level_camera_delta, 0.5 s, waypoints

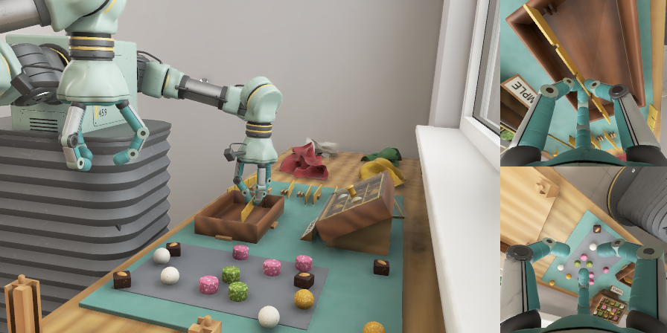R -216 154 646, 1 100 1, 23 -1 97, 44, tips 0 -30 132, 26 15 132, -26 15 132. L 21 314 1037, -3 100 0, -97 -3 23, 3, tips 0 9 147, 8 -5 146, -7 -5 147. Base. Camera 384, 1 22 97, 100 -4 0

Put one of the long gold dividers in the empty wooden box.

R500500500500500500501t500500500i500500500m500500500 L501506499502511500497t500494497i498505498m503505498 B500500500
